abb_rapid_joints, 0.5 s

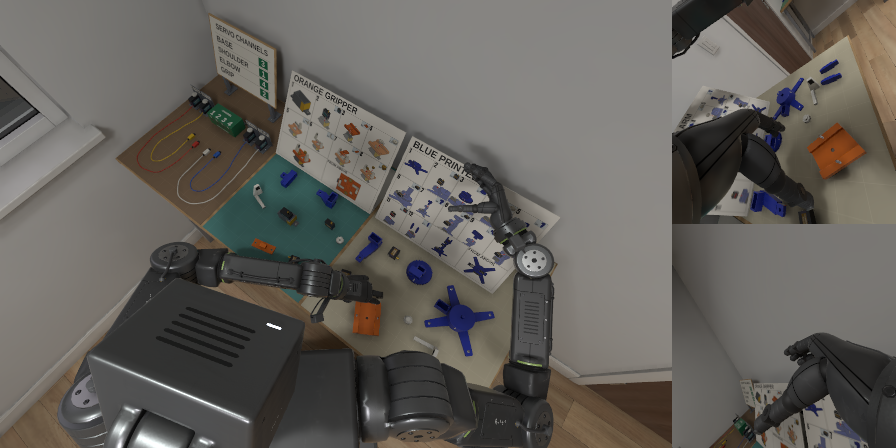R joints -19 43 35 111 120 -37 10, 463 -388 393, 48 87 -12, 85 -43 29, 81, tips 13 -10 103, 18 89 104, 3 90 105, -11 90 102, -24 88 86. L joints 59 9 -97 108 46 -52 6, 298 -164 143, 12 -3 -99, 11 99 -1, 81, tips 13 10 103, 20 -88 105, 5 -89 105, -9 -33 55, -18 -33 50. Torso joints 844. Base. Camera 76 -129 1049, 44 1 -90, -4 -100 -4
T_ROB_R: MoveAbsJ [-19.3,43.3,35.3,110.9,119.9,-37.1,9.5], vmax, fine, tool0;
T_ROB_R: g_MoveTo 80.6;
T_ROB_R: Set_thumb [12.5,-10.3,103.3];
T_ROB_R: Set_index [17.8,89.0,104.3];
T_ROB_R: Set_middle [3.3,89.6,105.3];
T_ROB_R: Set_ring [-10.6,89.9,102.2];
T_ROB_R: Set_little [-23.6,87.9,85.8];
T_ROB_L: MoveAbsJ [58.5,8.7,-96.7,107.8,45.8,-52.2,6.2], vmax, fine, tool0;
T_ROB_L: g_MoveTo 80.6;
T_ROB_L: Set_thumb [12.6,10.3,103.0];
T_ROB_L: Set_index [19.7,-87.6,104.8];
T_ROB_L: Set_middle [4.8,-89.2,105.5];
T_ROB_L: Set_ring [-8.6,-33.4,55.2];
T_ROB_L: Set_little [-18.0,-32.5,49.9];
Set_torso [843.5];
Set_base [0.0,0.0,0.0];

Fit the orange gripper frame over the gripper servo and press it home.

T_ROB_R: MoveAbsJ [-19.3,43.3,35.3,111.0,119.9,-37.1,9.5], vmax, fine, tool0;
T_ROB_L: MoveAbsJ [52.3,1.3,-101.6,90.2,55.1,-43.2,-5.3], vmax, fine, tool0;
T_ROB_L: Set_thumb [12.5,10.3,103.8];
T_ROB_L: Set_index [19.8,-88.8,104.6];
T_ROB_L: Set_middle [4.8,-89.3,105.5];
T_ROB_L: Set_ring [-8.7,-33.4,55.1];
T_ROB_L: Set_little [-17.5,-32.7,49.4];
Set_base [0.1,-0.2,0.0];
